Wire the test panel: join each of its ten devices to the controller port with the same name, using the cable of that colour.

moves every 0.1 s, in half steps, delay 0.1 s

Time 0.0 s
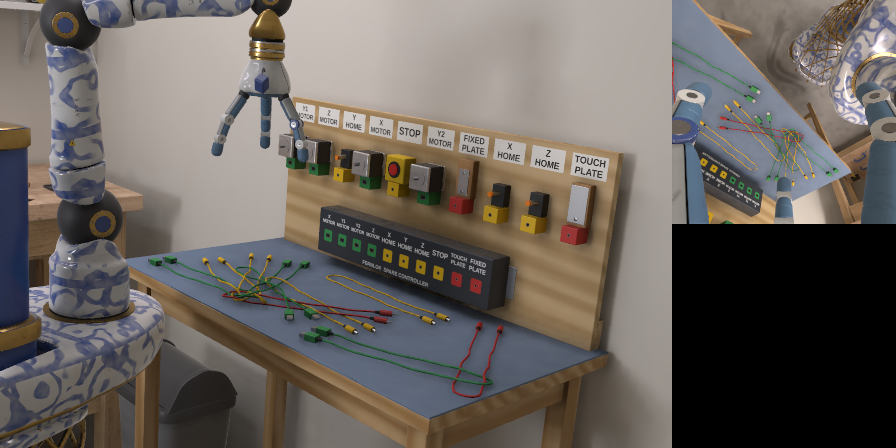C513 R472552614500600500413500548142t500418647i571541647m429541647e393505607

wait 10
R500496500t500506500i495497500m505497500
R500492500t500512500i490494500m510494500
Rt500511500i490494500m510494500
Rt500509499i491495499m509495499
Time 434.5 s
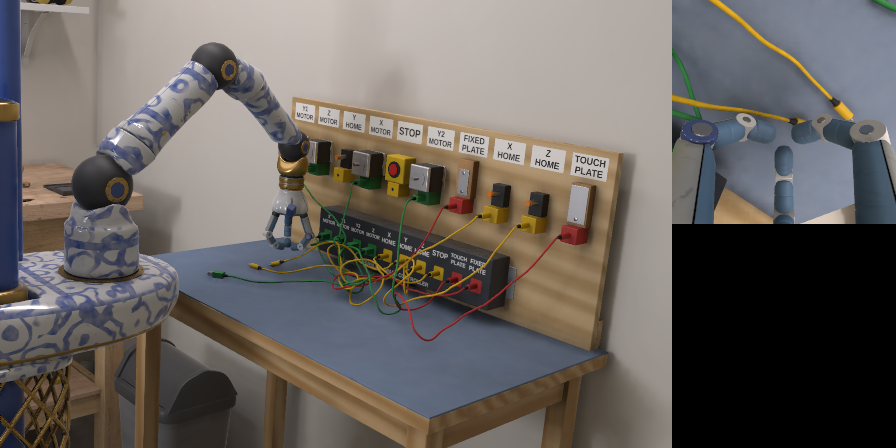C513 R479632747500600500410500543016t500484631i514508631m487508631e439524693

R502528499t500499502i502501503m498501503
R503526498
R505526497t500496503i505503504m495503504
R507524496
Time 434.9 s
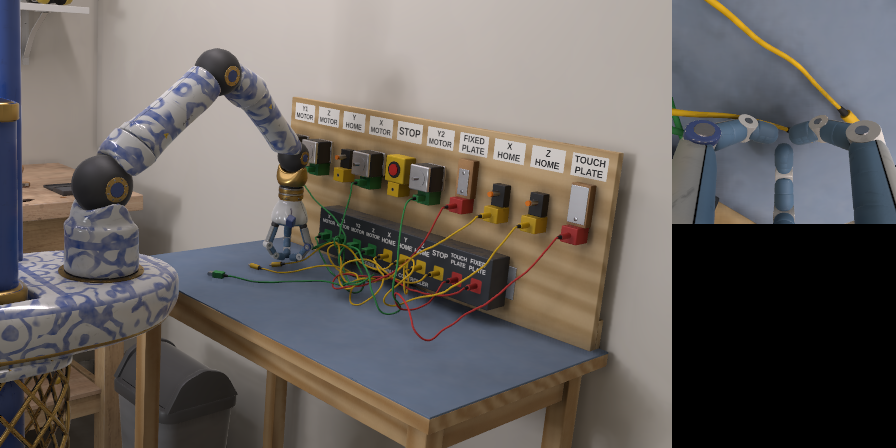C513 R480638747500600500410500543014t500484632i513507632m487507632e440527695

R507522496
R505520497
R503516498
R503514498
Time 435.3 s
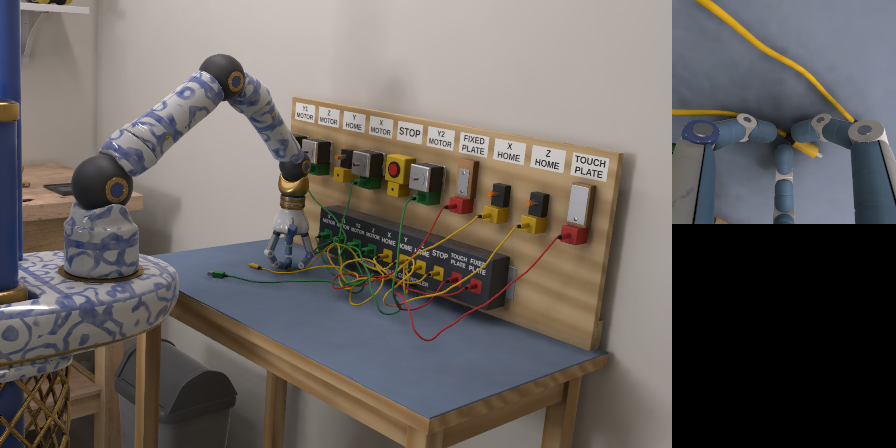C513 R481642746500600500410500543017t500483633i514508633m486508633e442529696

R502512499
hold
hold
R498508501t500500502i498499500m502499500
Rt500503502i496497500m504497500
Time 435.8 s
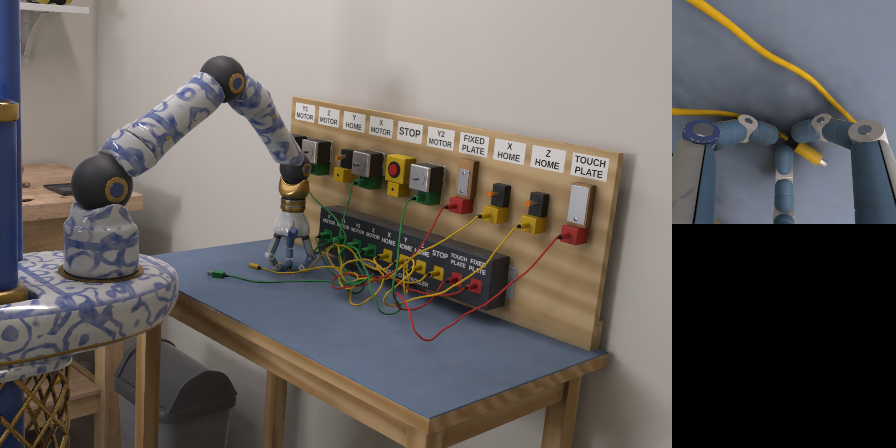C513 R481644746501600500410501543016t500485630i514508633m486508633e443530696

R498508501i496497500
Rt500497502i496497500m504497500
Ri496498500m504498500
Ri495498500m504498500
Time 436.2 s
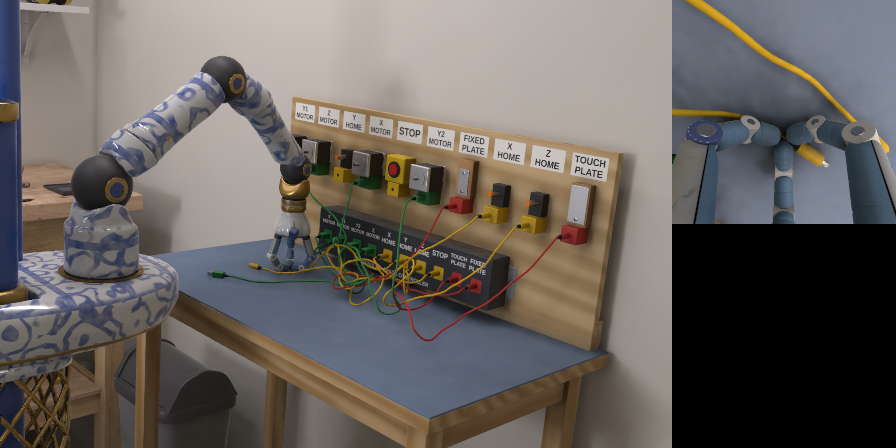C513 R482644746501600500410501543008t500486630i510505633m490505632e443530696

Ri500501500m502499500
Rt500500501i497499498m503499498
R498500501t500502501i495499497m505499497
R498492501t500502501
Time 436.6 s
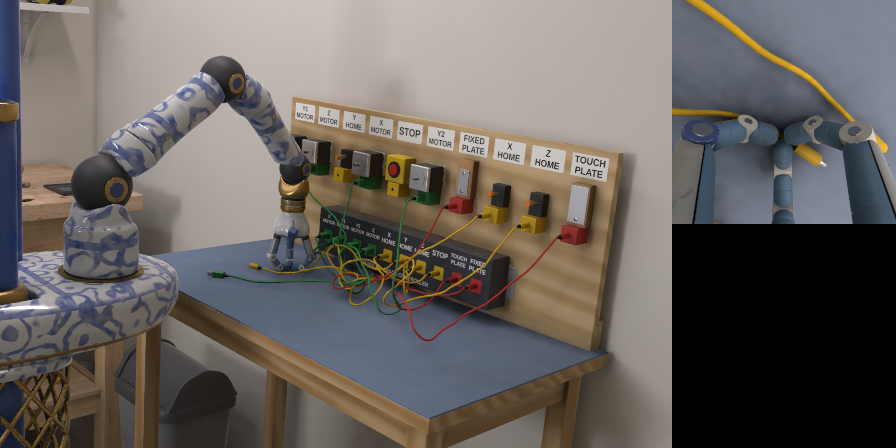C513 R481644746501600500410501543006t500485630i509504632m492504632e443530696

R498484501
R500478500t500502500i495498497m505498497
R500472500
R500468500
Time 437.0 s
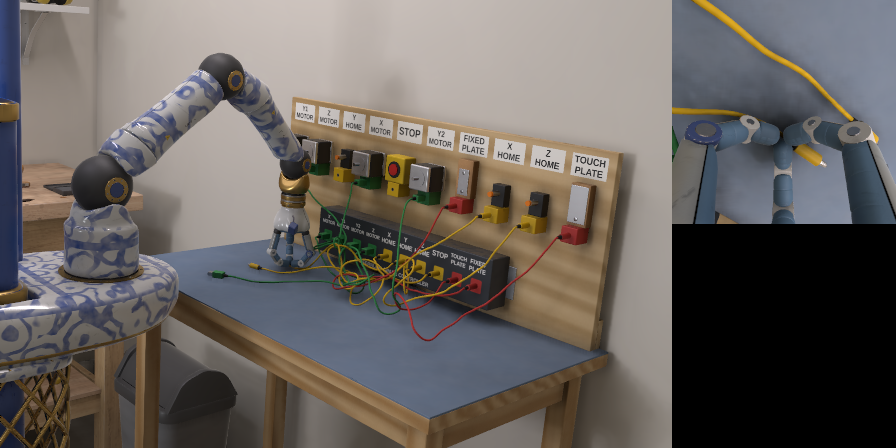C513 R481640746500600500410500543005t500487631i508504632m492503632e442529695

R500462500t500502499i494498497m506498497
R502460499
R502464499
R500472500
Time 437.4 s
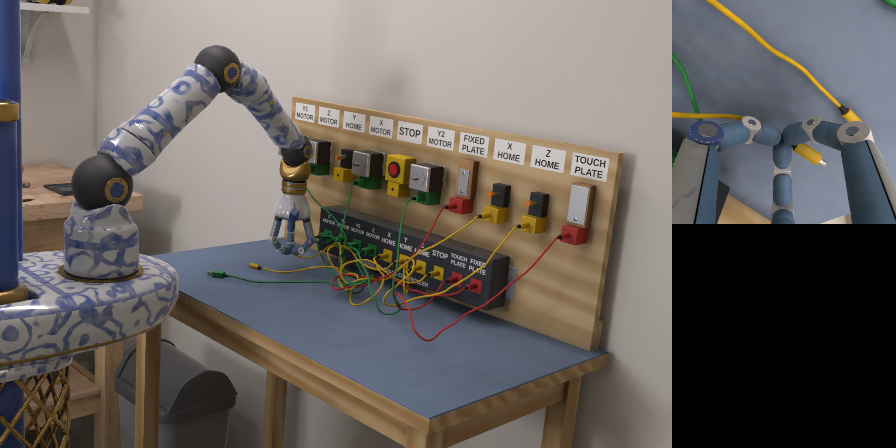C513 R481632746500600500410500543003t500488631i508503633m492503633e440525693

R500482500t500501500
hold
hold
hold
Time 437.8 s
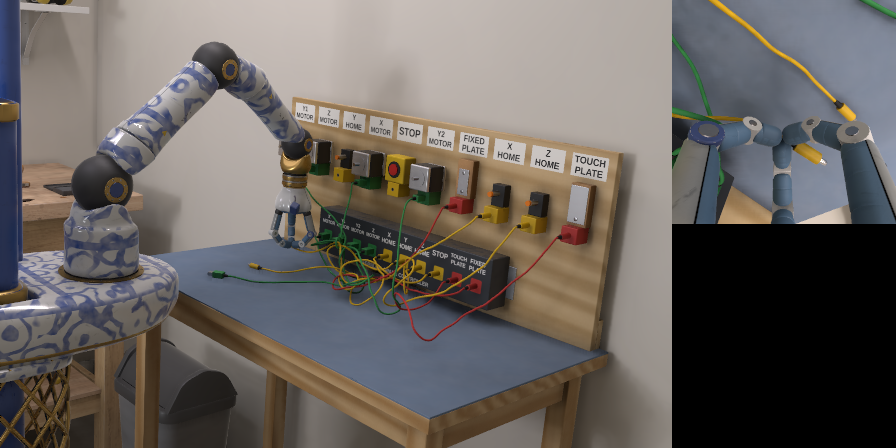C513 R481629746500600500410500543003t500489631i508503633m492502633e440523692

hold
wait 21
R496490498500516500500
R495478496501536502500
R493466493501548502500
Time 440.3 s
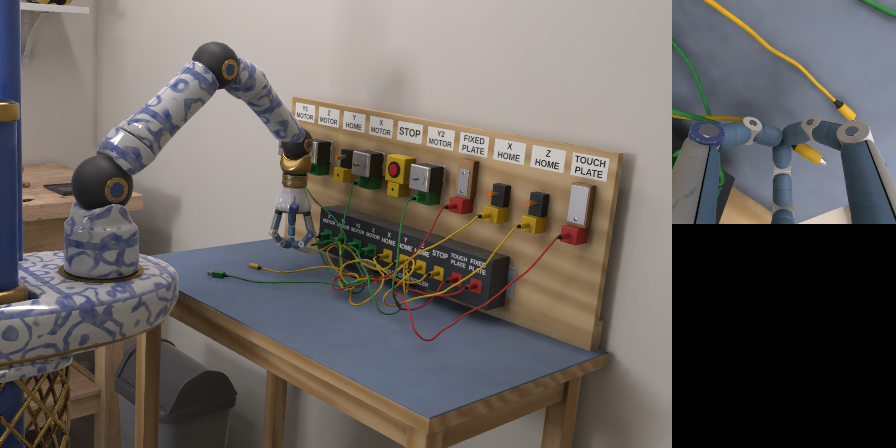C513 R481629746500600500411500547003t500489631i508503633m492502633e439523692

R492462491501556502500
R491456489501562502500t500501500e467474492
R488450488502566503500
R488446488504570502500i493498497
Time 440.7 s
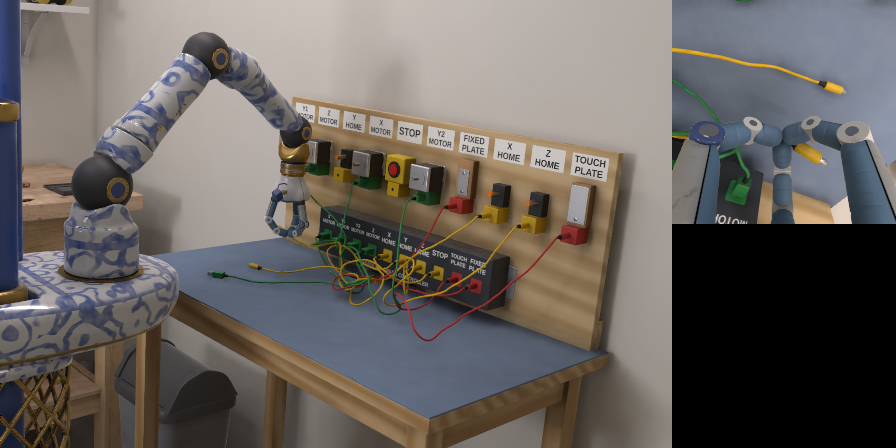C513 R479621744499600501437498578003t500489631i508503633m492502633e434518690

R490442487503574501500m507498497
R491438489503576501500
R492434491503576501500
R496436493503574501500t500501500
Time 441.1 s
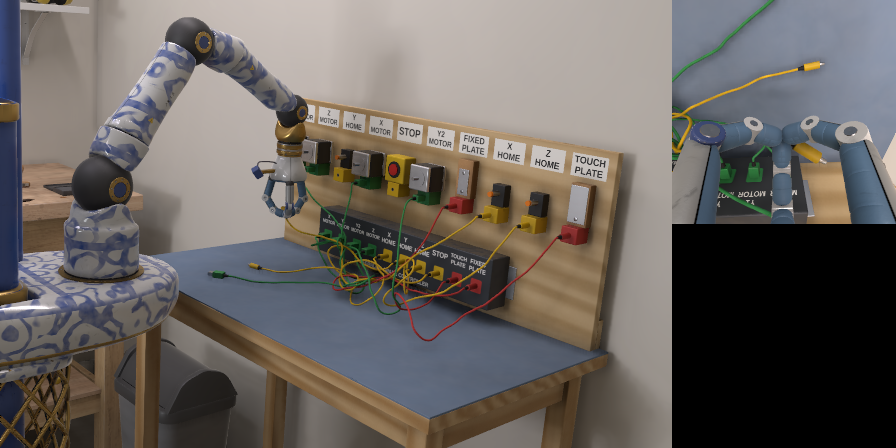C513 R477608742500600505487495599002t500489631i508502633m492502633e426511686

R502438499503572501500
R512448509502566499500t500502499
R523458519502562499500i492498495m508498495
R528474527502554499500
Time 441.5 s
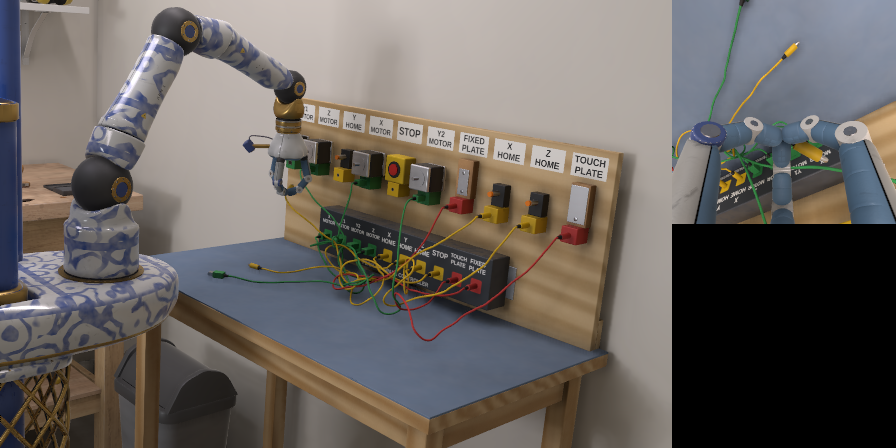C513 R478595742503600507539493592002t500490631i508502634m492502633e421508684

R530484529502546499500
R527492525502530499500
R525496522502514499500
R515498512500504500500
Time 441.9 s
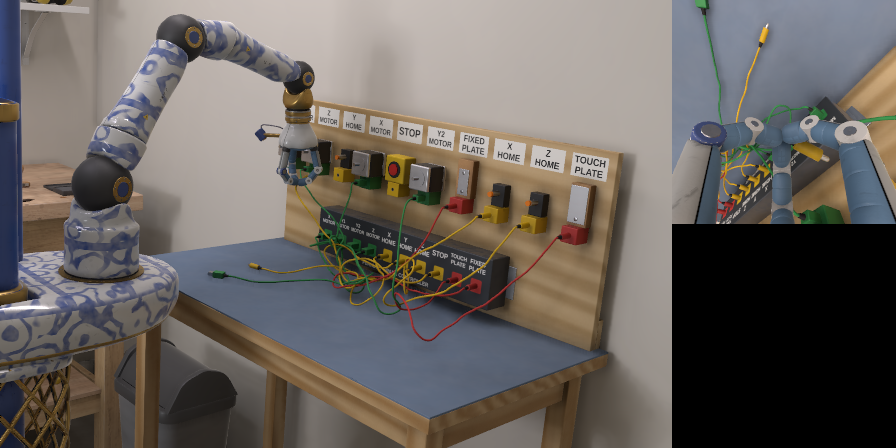C513 R484591747505600506567492574001t500490631i508501633m492502633e423512689

hold
hold
hold
hold
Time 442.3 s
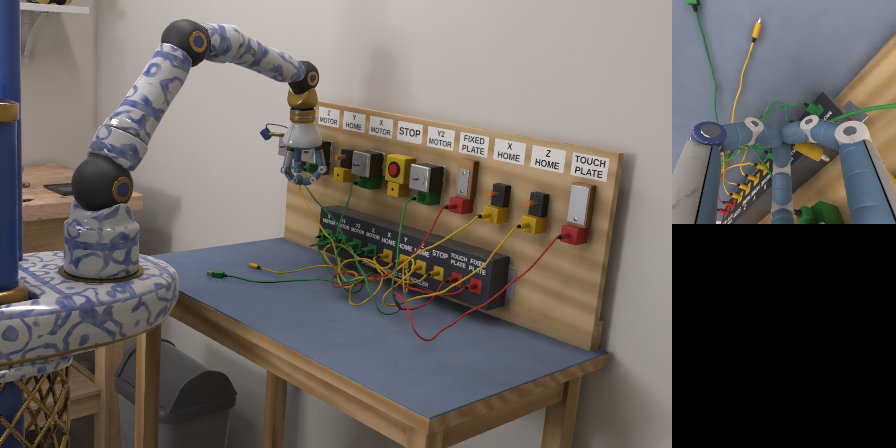C513 R486591749506600506568492572001t500490631i508501633m492502633e424513690

hold
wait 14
R513500513
R527498525500502500500
R537500533500506500500
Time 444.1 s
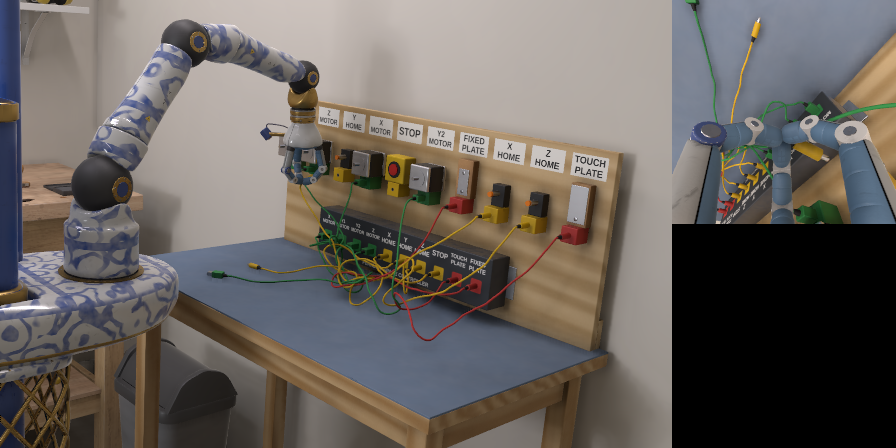C513 R486591750506600506568492573001t500490631i508501633m492502633e425514691

R538500535498510501500
R533500531498512501500
R525500525500510500500
R512498512500506500500
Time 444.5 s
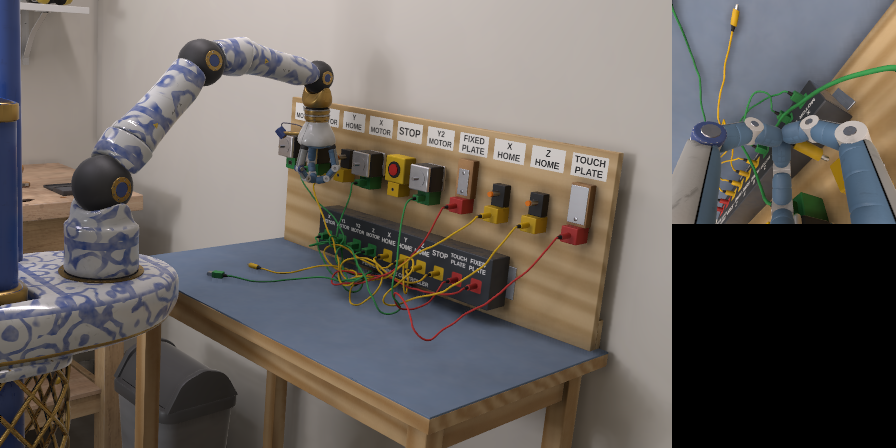C513 R494591756505600505572493569001t500490631i508501633m492502633e432524698

hold
hold
hold
hold
hold
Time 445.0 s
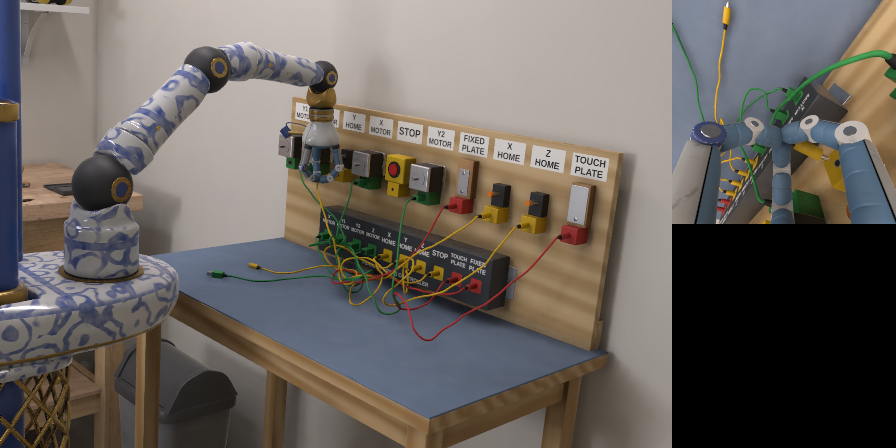C513 R496591758505600504575493566001t500490631i508501633m492502633e434526700

hold
hold
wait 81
R507502503
R513502506
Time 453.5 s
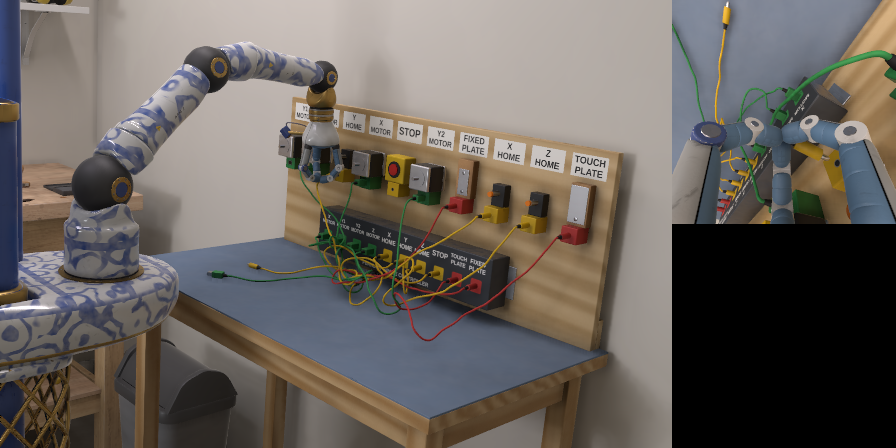C513 R496591758505600504575493566001t500490631i508501633m492502633e434526700

R511502507
R509500506
R506500506
R507502503
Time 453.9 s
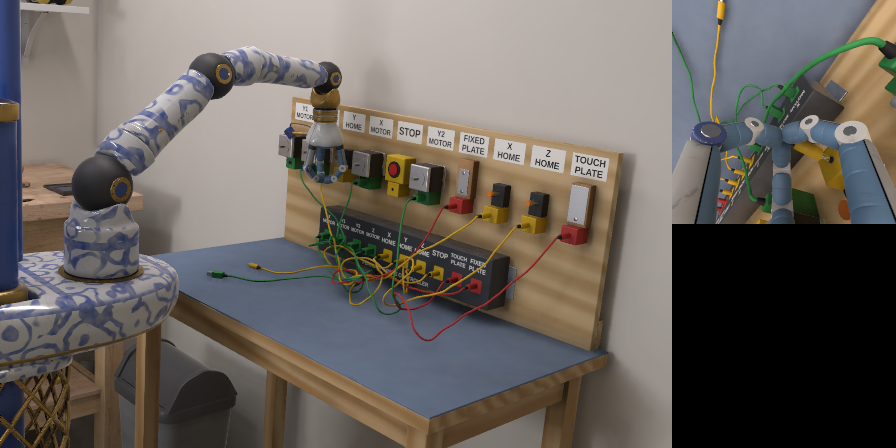C513 R498591760505600504575493566001t500490631i508501633m492502633e436529701

R506502501
R506502501
R506502501
R505500504502498499500
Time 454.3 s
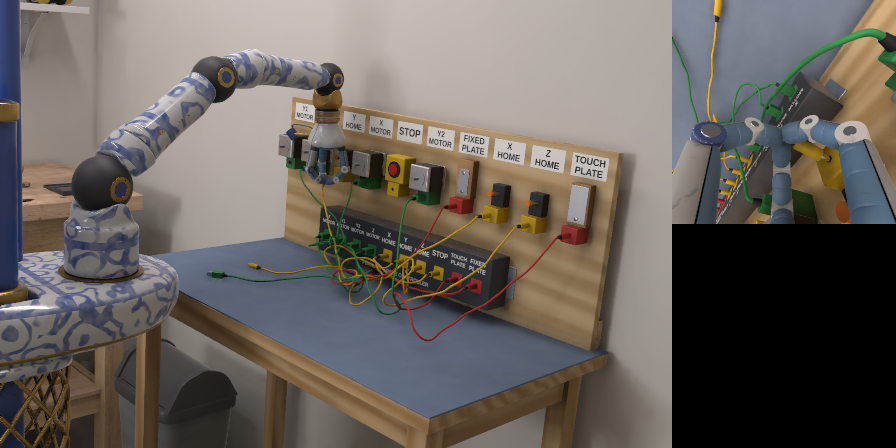C513 R500592760505600504575493566001t500490631i508501633m492502633e438531702

R503494505506494494500
R499490506510488489500i492499496
R496486505512486488500m508499496
R497486507512484488500
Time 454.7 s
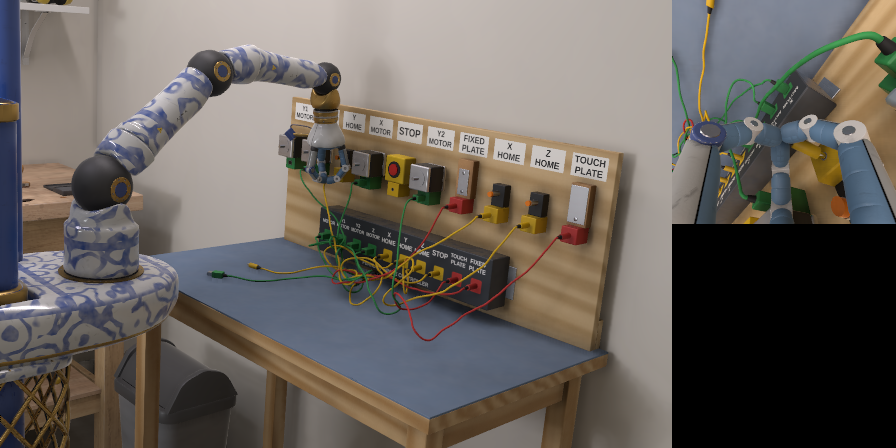C513 R500591761510599509570487570002t500490631i508500633m492500633e436528700

R499486506514484489500
R499486506514486489500
R499490506509490492500
hold
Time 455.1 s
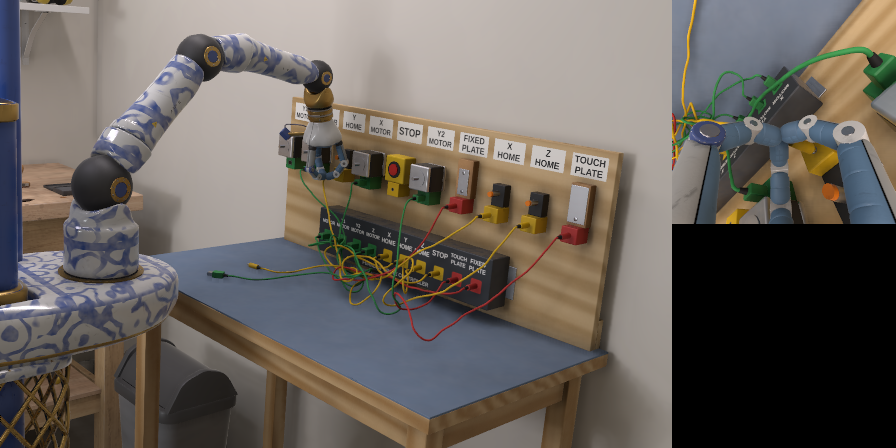C513 R499588762516597519561475575002t500489631i508500634m491500634e431520695

hold
hold
R506498506
R510500508
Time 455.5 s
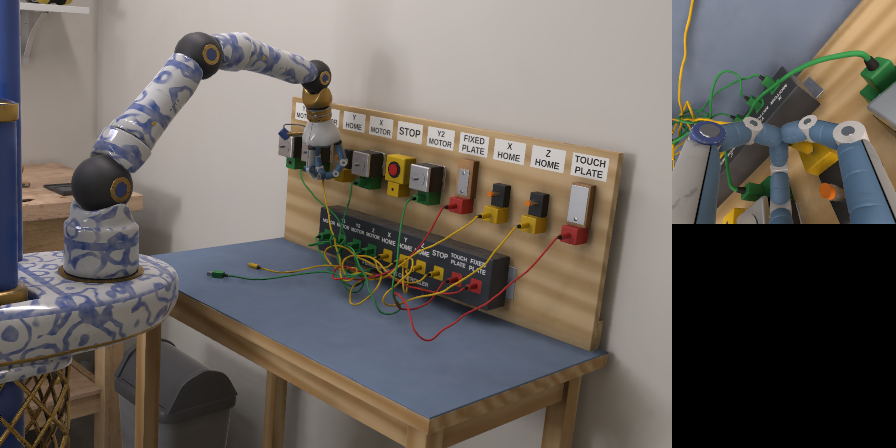C513 R499588762516597520560474576002t500489631i508500634m491499634e430519694

R512502512t500503499i492499495m509501495
R514504515i491499494m510501494
R512502516t500505498i490499493m511500493
R512498516i490499493
